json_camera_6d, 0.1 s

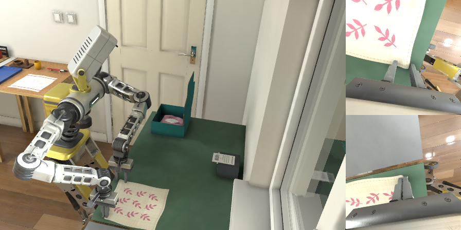R -295 435 1424, -5 86 50, -97 -16 17, 2. L -254 321 1621, -4 86 51, -97 -15 17, 33. Base. Camera 1124, 5 -86 -51
{"right": {"position": [-0.295, 0.435, 1.424], "rotation": [-0.227, 0.480, -0.847, -0.973, -0.157, 0.171], "gripper": 0.002}, "left": {"position": [-0.254, 0.321, 1.621], "rotation": [-0.223, 0.486, -0.845, -0.974, -0.149, 0.172], "gripper": 0.033}, "base": [0.000, 0.000, 0.000]}

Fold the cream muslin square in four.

{"right": {"position": [-0.294, 0.437, 1.424], "rotation": [-0.226, 0.480, -0.847, -0.973, -0.156, 0.171], "gripper": 0.000}, "left": {"position": [-0.253, 0.323, 1.623], "rotation": [-0.223, 0.485, -0.845, -0.973, -0.157, 0.167], "gripper": 0.027}, "base": [0.000, 0.000, 0.000]}
